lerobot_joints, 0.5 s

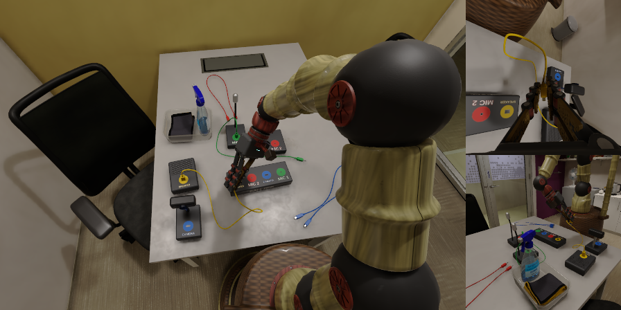R joints -13 9 26 108 31 71 -36, 348 211 174, -55 37 -75, -31 74 60, 13. Torso joints 125. Base. Head 3 58. Camera 45 197 851, 53 3 -85, 5 -100 0
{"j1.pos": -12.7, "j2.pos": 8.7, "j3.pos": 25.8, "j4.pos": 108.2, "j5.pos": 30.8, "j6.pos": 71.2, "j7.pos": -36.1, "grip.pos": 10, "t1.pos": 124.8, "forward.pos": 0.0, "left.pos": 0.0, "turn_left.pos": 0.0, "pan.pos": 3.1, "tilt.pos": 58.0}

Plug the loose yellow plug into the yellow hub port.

{"j1.pos": -4.1, "j2.pos": 21.0, "j3.pos": 25.6, "j4.pos": 101.9, "j5.pos": 40.9, "j6.pos": 82.3, "j7.pos": -17.5, "grip.pos": 0, "t1.pos": 124.7, "forward.pos": 0.1, "left.pos": 0.0, "turn_left.pos": 0.0, "pan.pos": 2.9, "tilt.pos": 58.1}
